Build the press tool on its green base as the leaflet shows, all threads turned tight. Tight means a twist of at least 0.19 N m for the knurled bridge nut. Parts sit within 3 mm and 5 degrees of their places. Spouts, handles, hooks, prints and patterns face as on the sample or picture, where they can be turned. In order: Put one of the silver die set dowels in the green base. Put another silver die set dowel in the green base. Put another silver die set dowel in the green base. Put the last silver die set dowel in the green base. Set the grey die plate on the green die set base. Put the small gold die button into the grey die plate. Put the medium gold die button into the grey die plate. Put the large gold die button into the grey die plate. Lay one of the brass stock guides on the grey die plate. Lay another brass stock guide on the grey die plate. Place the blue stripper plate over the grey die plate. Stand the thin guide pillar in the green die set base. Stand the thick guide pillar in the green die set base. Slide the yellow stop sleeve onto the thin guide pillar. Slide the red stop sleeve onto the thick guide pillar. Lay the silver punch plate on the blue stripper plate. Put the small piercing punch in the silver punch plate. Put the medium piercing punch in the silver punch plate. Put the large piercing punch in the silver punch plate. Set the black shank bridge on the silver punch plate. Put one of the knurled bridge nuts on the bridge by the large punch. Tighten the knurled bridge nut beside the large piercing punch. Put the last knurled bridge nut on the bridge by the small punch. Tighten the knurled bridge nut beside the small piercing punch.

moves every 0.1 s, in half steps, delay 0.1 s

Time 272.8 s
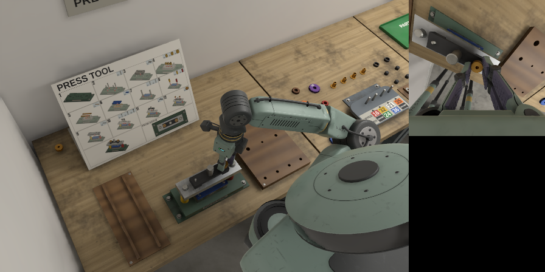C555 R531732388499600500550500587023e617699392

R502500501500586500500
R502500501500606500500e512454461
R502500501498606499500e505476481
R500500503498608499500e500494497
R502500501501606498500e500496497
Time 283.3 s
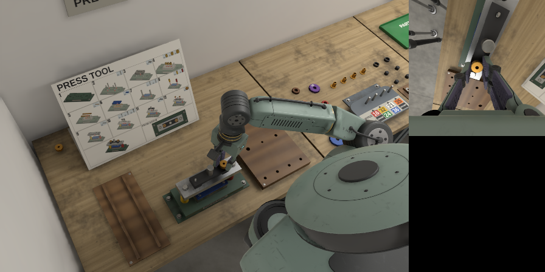C555 R531732388500600499423500564023e619690385

R502498501502502501500
hold
hold
R500498503500510500500
R500498503500518500500e501494496
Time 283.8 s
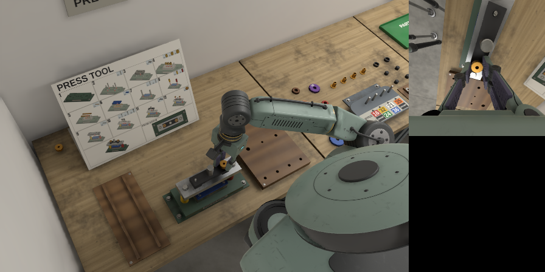C555 R531732388500600500424500565023e619690385

R500498503500522500500e499502502
R502498501501522498500
R502498501503516500500
hold
R500498503500502500500
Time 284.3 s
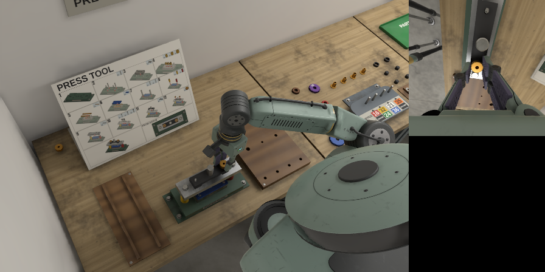C555 R531732388500600500436500577023e619689384

hold
R500498503500502500510
R502498501502502501508
hold
R500500500500500500500
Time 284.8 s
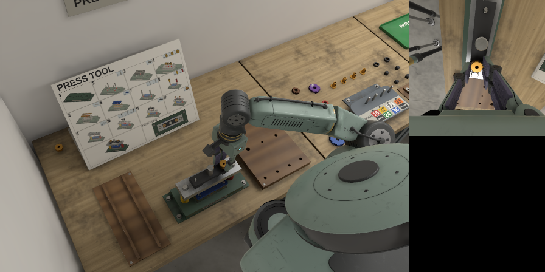C555 R531732389500600500436500577025e619689384

hold
hold
hold
R500488500500500500515e497508510
R500476500e493510515
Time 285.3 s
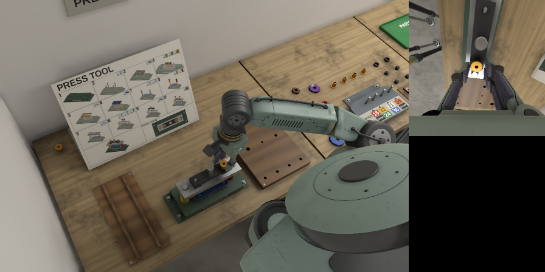C555 R531731389500600500437500577031e619689384

R491460498e481502521
R478448498e465492529
R450454496501498498500e437484545
R424470494501494498500e414478555
R404492494502486497500e401472552
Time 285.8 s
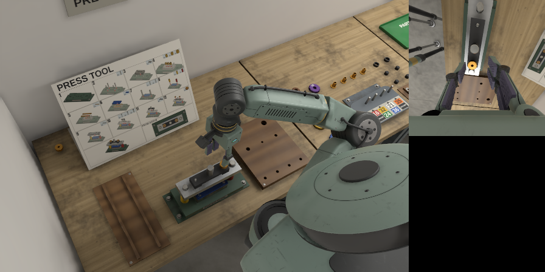C555 R523721388500600500436500577046e612688391

R396510493502478497500
R395524492505470496500
R395530492506464495500
R395532492508460496500e381506539
R396532493510458497500e380526541
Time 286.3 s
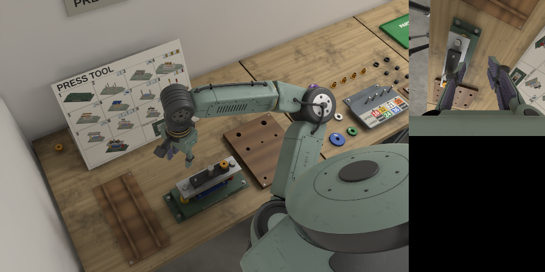C555 R496725386505600504419501559046e583682403

R394534493510456497500e378526530
R395534492510456497500e389516513
R392534492511452499500e392512502
R392532492510452500500e398514497
R394532493510454500500e405516492
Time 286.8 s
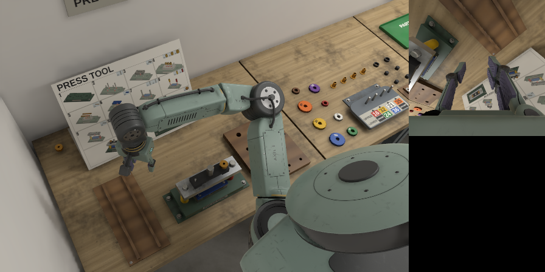C555 R471732384505599514403501526046e551686408

R394534493512456501500e409518487
R392534495510460503500e414520484
R394532496508462503500e419522480
R395532502508466503500
R393534508508472503500
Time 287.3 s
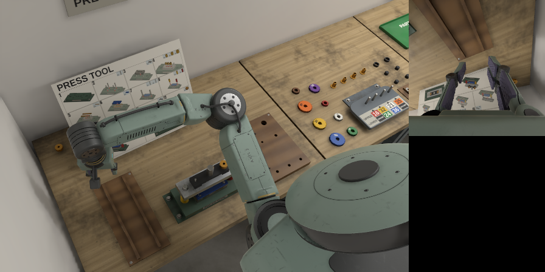C555 R440741382497597523401501486046e527691404

R395532518505482504500
R400532528e429528468
R405530548502496501500e436526465
R418526563e443530469
R435520574e460528477
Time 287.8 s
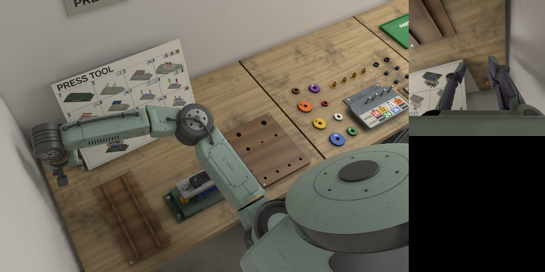C555 R414749390495597525403501475046e507698396

R452516574e473522482
R463512570
R469510560
R470510555
R472510552
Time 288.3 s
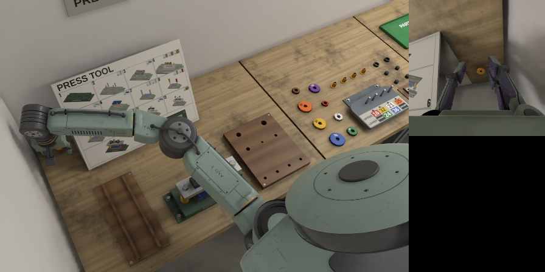C555 R403752406494597525403501475046e496704389

R476510550
R481508541
R488504526
R495502509502500501500
hold
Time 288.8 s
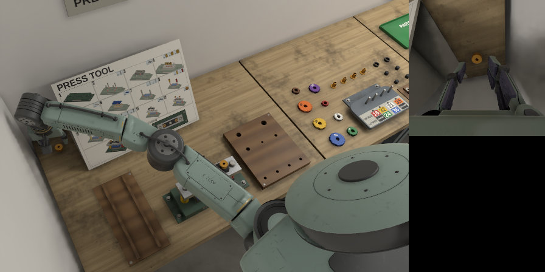C555 R397754416494597525403500475046e489708382

hold
R499514504500500500491
R499528507
R499536504
R499532502
